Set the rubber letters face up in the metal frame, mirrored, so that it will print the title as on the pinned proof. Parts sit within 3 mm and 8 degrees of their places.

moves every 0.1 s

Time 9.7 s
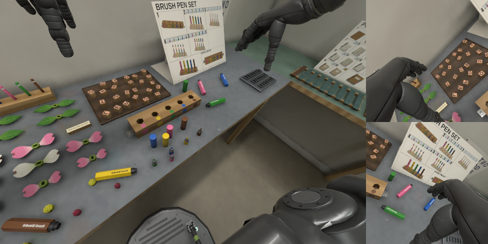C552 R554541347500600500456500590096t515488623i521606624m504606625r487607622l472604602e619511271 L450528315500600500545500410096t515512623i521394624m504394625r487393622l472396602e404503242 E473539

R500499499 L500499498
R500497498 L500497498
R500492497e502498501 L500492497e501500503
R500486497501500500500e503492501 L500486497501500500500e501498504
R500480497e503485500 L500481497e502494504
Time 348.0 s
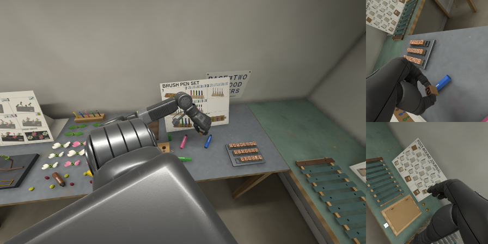C548 R650547208500600500583500555096t515488623i521606624m504606625r487607622l472604602e581511134 L523641357509598517414499551006t515468624i516440625m507455562r490457556l478459551e434603332 E557548

L561499462500528499500e562517517
L561499460499530498500e568518511
L560500461499531499500e572515507
L560503460499532499500
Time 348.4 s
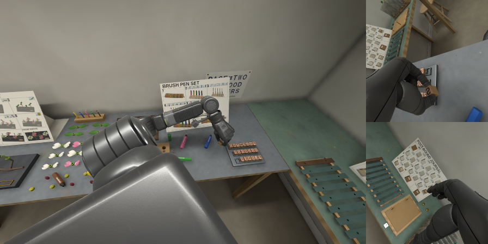C548 R650548208500600500583500555096t515488623i521606624m504606625r487607622l472604602e581511134 L550642340516598511444500583006t515468624i516440625m507455562r490457556l478459551e459609338 E557548

L556510464500531499500
L549518468500530499500
L533523478500524499500
L517523488500517500500
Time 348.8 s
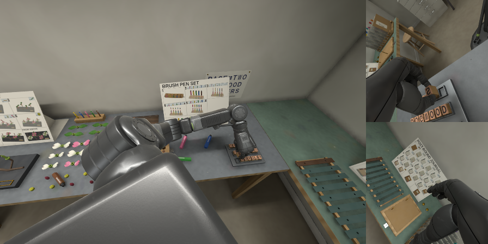C548 R650548208500600500583500555096t515488623i521606624m504606625r487607622l472604602e580511134 L568647328519598504476500597006t515468624i516440625m507455562r490457556l478459551e485611336 E557548

L505516496500509500500
hold
L498500501
L498499501500500499500
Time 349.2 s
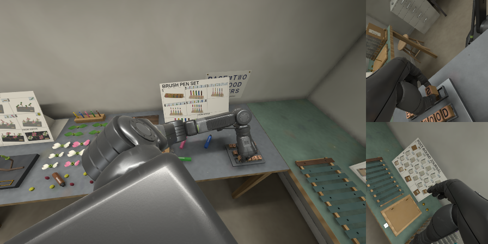C548 R650548208500600500583500555096t515488623i521606624m504606625r487607622l472604602e581511134 L571652326520598502488500599006t515468624i516440625m507455562r490457556l478459551e488611335 E557548

hold
hold
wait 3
L498499500
hold
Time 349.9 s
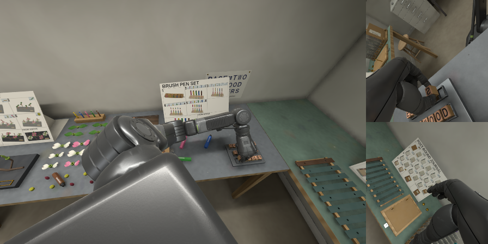C548 R650548208500600500583500555096t515488623i521606624m504606625r487607622l472604602e581511134 L571652326520598502488500599006t515468624i516440625m507455562r490457556l478459551e488611335 E557548

L498500501
hold
hold
L499499500
L499500500
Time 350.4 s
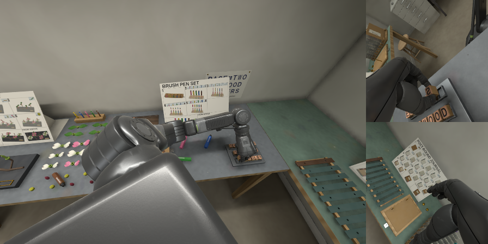C548 R650548208500600500583500555096t515488623i521606624m504606625r487607622l472604602e581511134 L571652326520598502488500599006t515468624i516440625m507455562r490457556l478459551e487611335 E557548

L498502500499499500500
L498506501
L498509500
L499508500
